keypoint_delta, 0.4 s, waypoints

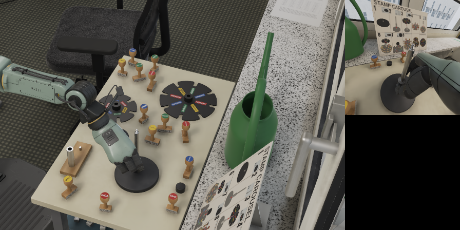R -55 1235 1059, 36 91 18, 46 0 -89, 16, tips 19 32 149, 20 81 150, 8 53 89, -13 48 79. Camera 2032, 3 70 71, 100 -4 0

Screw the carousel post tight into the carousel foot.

R516501481457500524482500546t500500500i500500499m500500501r500500500
